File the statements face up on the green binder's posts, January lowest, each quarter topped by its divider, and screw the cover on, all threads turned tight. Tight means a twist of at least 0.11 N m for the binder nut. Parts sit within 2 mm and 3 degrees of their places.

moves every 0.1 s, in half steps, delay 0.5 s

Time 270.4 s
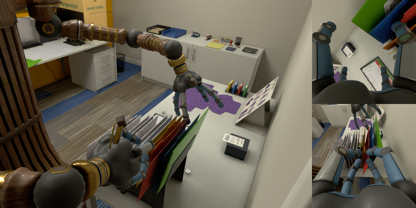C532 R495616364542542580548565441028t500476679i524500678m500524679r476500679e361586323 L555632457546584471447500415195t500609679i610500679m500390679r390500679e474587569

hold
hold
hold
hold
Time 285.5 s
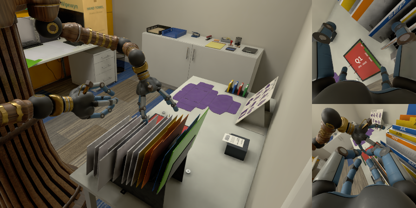C532 R458621445568527569506591459028t500477679i524500679m500524679r476499679e350567319 L511654483541587474447500415195t500609679i610500679m500390679r390500679e453609600

R487528397479476487500
R488538399478476490500
R489548403478476490500
R493556410478478490500
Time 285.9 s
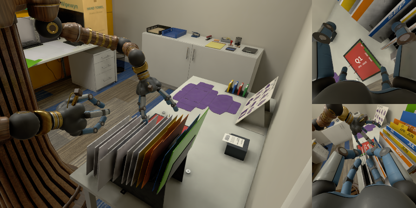C532 R453623422558532575523582448028t500477679i524500679m500524679r476499679e327572316 L511654483541588474447500415195t500609679i610500679m500390679r390500679e453609600

R497568421481480490500e515530503
R500578431483484494500e523532503
R503572452489490497500e521536504
R504558470e516530505
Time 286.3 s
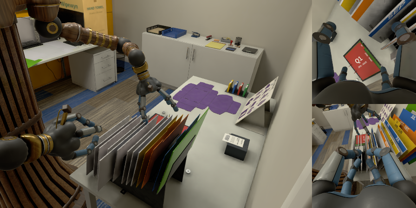C532 R450631401547539579540571442028t500477679i524500679m500524679r476499679e319580316 L511654483541588474447500415195t500609679i610500679m500390679r390500679e453609600

R501532486
hold
hold
R499498503
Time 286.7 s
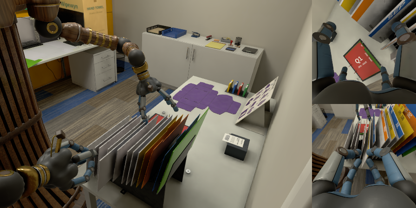C532 R449647386540545580551562440028t500477679i524500679m500524679r476499679e320588317 L511654483541588474447500415195t500609679i610500679m500390679r390500679e453609600

hold
hold
R499500503 L499500503
R500500504
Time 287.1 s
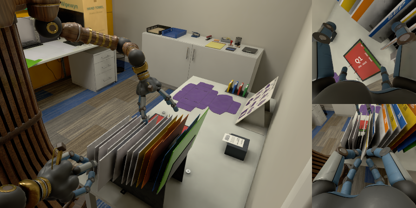C532 R449651384539546580551561440028t500477679i524500679m500524679r476499679e321590318 L511654483541588474447500415195t500609679i610500679m500390679r390500679e453609600

hold
L499498503
hold
hold
R505502509502506508500
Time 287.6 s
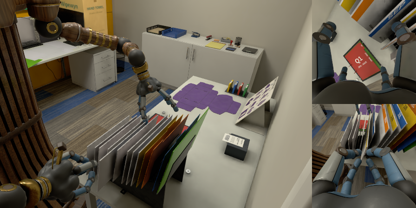C532 R449651384539546580551561440028t500477679i524500679m500524679r476499679e321590318 L511654483541588474447500415195t500609679i610500679m500390679r390500679e453609600

R512506516507510517500
R517508525510512522500
R519510529510514522500
R522510536508510514500
R525510543t500503500i497500500m500497500r502501500
